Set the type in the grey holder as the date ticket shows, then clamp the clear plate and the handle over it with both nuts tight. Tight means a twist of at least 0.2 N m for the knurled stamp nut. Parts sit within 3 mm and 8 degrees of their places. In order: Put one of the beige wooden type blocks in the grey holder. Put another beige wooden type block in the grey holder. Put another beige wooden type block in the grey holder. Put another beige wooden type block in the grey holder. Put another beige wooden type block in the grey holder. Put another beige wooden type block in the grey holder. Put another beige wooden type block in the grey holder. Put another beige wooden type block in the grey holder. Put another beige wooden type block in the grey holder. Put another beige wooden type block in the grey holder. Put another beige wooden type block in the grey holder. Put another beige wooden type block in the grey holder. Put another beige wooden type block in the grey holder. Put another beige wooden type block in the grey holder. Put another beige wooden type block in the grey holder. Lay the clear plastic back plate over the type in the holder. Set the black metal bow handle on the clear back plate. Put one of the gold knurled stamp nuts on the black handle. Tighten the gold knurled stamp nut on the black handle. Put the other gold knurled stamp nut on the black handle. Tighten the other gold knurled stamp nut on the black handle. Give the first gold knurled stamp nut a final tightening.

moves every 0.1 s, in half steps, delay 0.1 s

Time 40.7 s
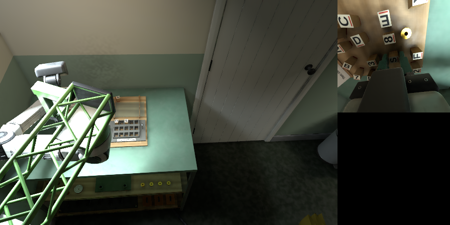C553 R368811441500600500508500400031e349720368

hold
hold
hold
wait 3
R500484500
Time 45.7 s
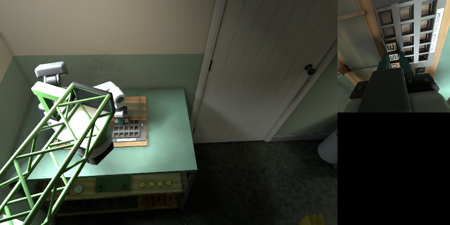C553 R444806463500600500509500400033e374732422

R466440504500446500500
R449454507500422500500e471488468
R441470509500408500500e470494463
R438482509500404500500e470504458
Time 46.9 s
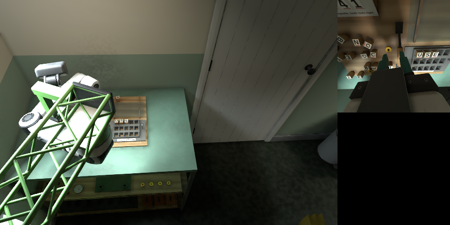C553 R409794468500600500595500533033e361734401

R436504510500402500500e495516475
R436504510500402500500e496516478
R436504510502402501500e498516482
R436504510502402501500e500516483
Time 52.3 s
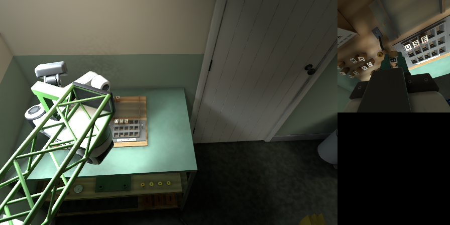C553 R428792467499600500591501459023e367730414

R576504491498594499500e532486548
R573504492500594500500
R576508491501590498500
R580510492500580500500
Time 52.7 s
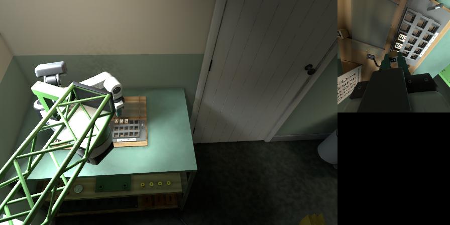C553 R445793466499600500544500410023e375728425

R573514492500556500500
R558518493500532500500
R532520495501514498500
R514520497e508504506
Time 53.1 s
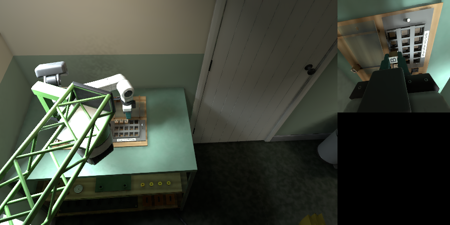C553 R459797464499600500508500400023e384730432

R503512499e503500502
hold
hold
hold
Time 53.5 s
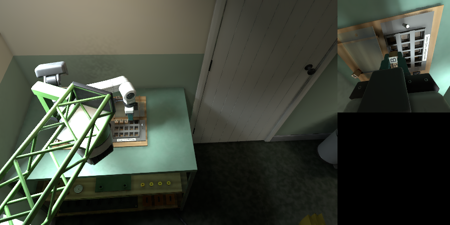C553 R459799464500600500508500400023e384730432

hold
R500512500
R500524500
R500532500
R500534500
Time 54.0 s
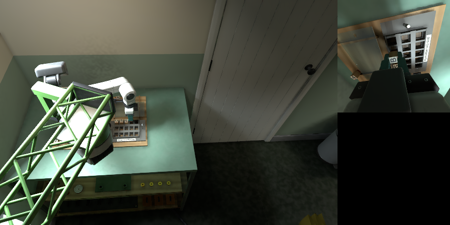C553 R459802464500600500508500400023e384733431

R502530501
R500524500
R500520500
R500516500500500500510
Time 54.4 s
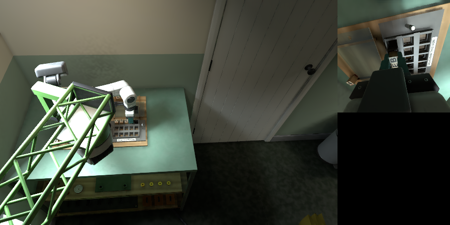C553 R460809464500600500508500400023e385736431

R500510500
hold
hold
hold
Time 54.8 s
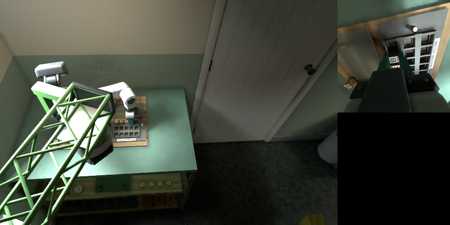C553 R460810464500600500508500400033e385737431

hold
R500486500
R498470499
R495452497
R488440492
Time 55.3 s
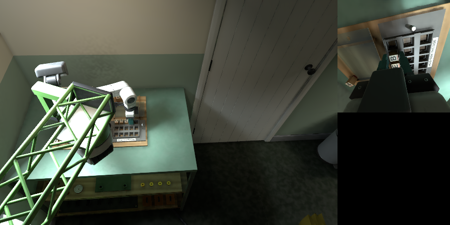C553 R459806464500600500508500400033e384734431

R472440484e472462488
R453450473e454462471
R429466459
R411480450497500501500
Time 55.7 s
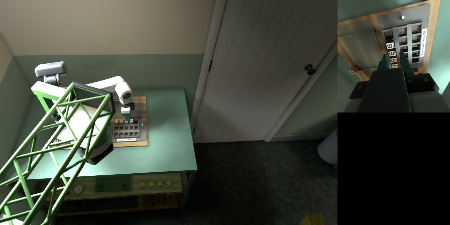C553 R452795460500600501508501400033e374727424

R402492446
R401502443
R399508442
R398508443e440482385
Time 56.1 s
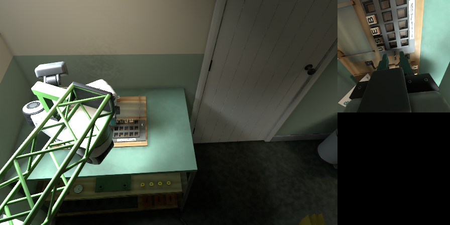C553 R434793449500600500508500400033e362725409

R398508443e450478382
R401508443e458476380
R406512446e469480385
R417518451e481484400
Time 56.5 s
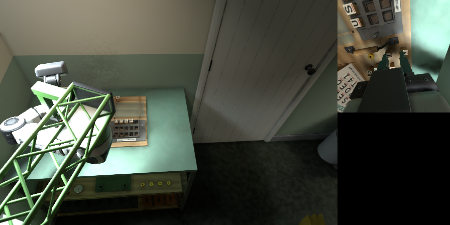C553 R409796436500600500508500400033e350720377

R435524461e490498421
R455528474e495504446
R476530486
R491524496
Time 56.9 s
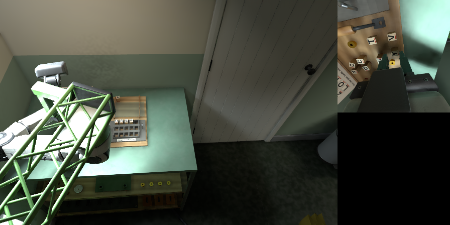C553 R397801428500600500508500400033e349721365

R500514500
hold
R500500500
hold
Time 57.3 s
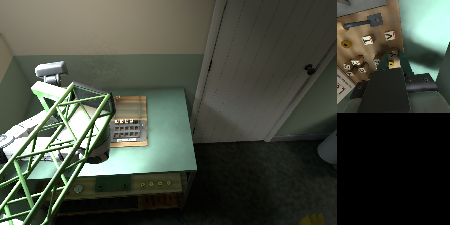C553 R396804428500600500508500400033e349722365

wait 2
R503514499
R503528499501502498500
R503532499
R499528497
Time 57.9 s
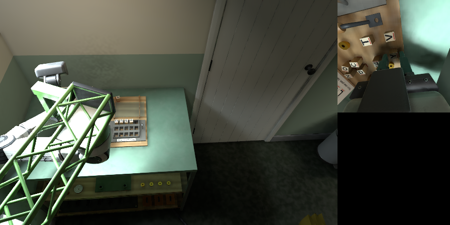C553 R397808428500600500507500400033e350725365

R500518500
R500506500
hold
R500498500500500500467
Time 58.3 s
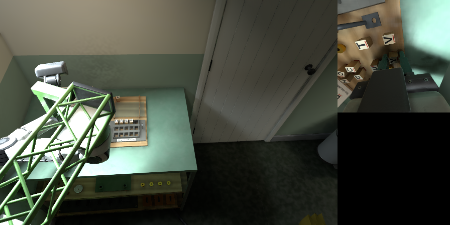C553 R397811428500600500507500400033e350726365

hold
hold
hold
hold
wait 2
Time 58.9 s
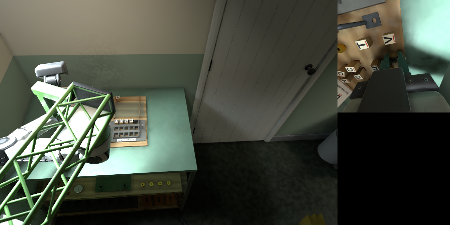C553 R397811428500600500507500400023e350726365

hold
R501484498
R501468498
R503446502
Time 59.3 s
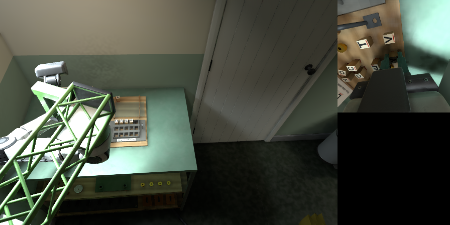C553 R397807428500600500507500400023e349724364

R510430507
R527426513
R548438522
R574458538
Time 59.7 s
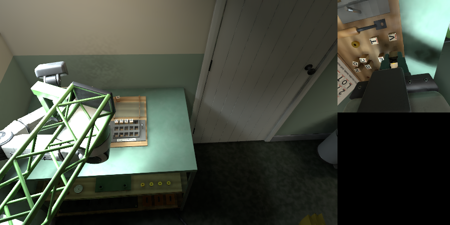C553 R402793431500600500507500400023e349718370

R595476549
R606492554e536516633
R609502557e550516637
R611508558
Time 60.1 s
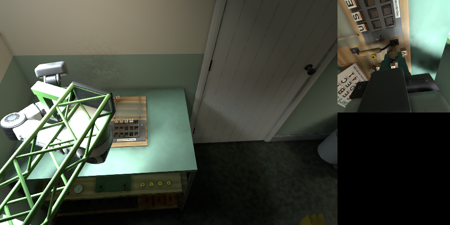C553 R424790442500600500507500400023e356720397

R612510559
R611510558500498500500
R610510555
R606510554
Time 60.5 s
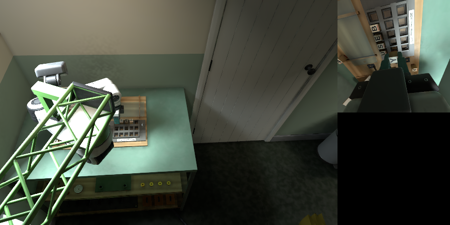C553 R448793455500600499508499400023e372726422

R599512550
R580516542503500499500
R559520530e555508540
R534522518
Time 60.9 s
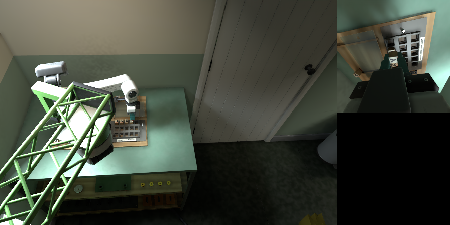C553 R465796464500600500508500400023e388729436

R514520507
R502512501
hold
hold
